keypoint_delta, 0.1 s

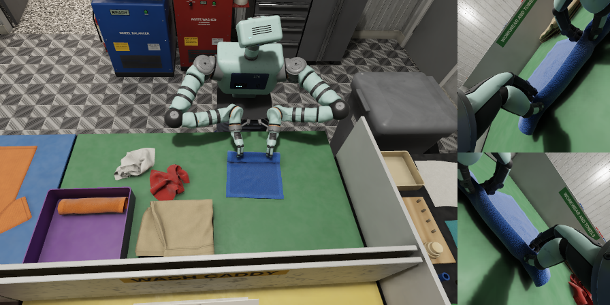R 104 1115 786, 0 95 -31, 17 -30 -94, 8, tips 14 31 103, 18 51 104, 4 51 104. L 254 1116 789, 1 95 -31, 15 30 94, 8, tips 14 -30 103, 18 -49 104, 3 -51 105. Base. Camera 1953, 4 81 58, 100 -5 0

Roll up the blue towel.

R499490478502503528500513540t500506498i499495499m500497500 L500490477499503528501513541t500495499i500503499m500502499
